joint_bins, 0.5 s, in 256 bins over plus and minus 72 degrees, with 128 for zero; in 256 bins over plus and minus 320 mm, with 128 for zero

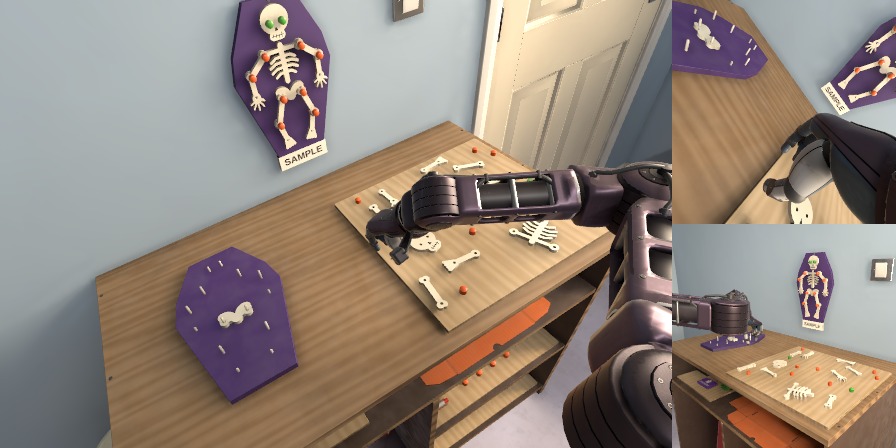R joints 101 120 -101 124 55 -69 48, 280 -515 95, -4 -6 -100, 77 -64 1, 24, tips 12 15 104, 13 64 105, 5 37 62, -8 33 55, -18 33 50. Torso joints 606. Base. Camera 252 -39 640, 17 -70 -69, -99 -10 -13

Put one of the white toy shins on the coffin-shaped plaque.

130 163 128 127 127 133 126 74 128 128 128 128 128 128 128 128 128 128 128 128 128 128 128 129 128 128 128
